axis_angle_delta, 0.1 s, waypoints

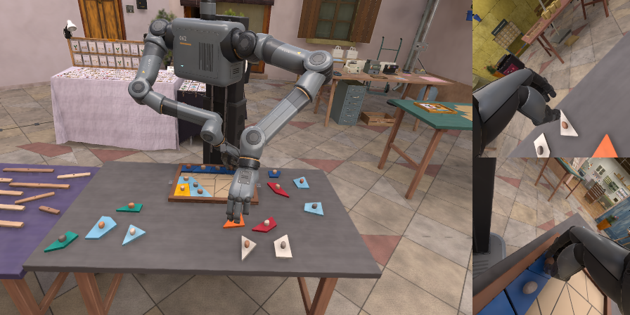R 153 208 35, 0 0 -100, -76 65 0, 11, tips 16 32 123, 25 59 124, 6 59 124, -14 43 56. L 533 439 149, 1 0 -100, -95 -30 -1, 27, tips 17 -25 124, 25 -69 125, 6 -68 124, -13 -40 66. Base. Camera 1073 706 674, -77 -40 -49, -49 87 6

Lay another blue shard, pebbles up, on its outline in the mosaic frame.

right position: 0.0 0.0 -0.1; rotation: -0.11 0.25 -0.96 0.9; gripper: 0.0; thumb: 0.0 0.4 -0.1; index: 0.0 -0.3 0.0; middle: 0.0 -0.3 0.0; ring: 0.0 0.0 0.0
left position: 0.0 -0.1 0.0; gripper: 2.8; thumb: 0.0 0.0 0.0; index: 0.0 -0.1 0.0; middle: 0.0 -0.2 0.0; ring: 0.0 0.0 0.0
base: 0.0 0.0 0.0
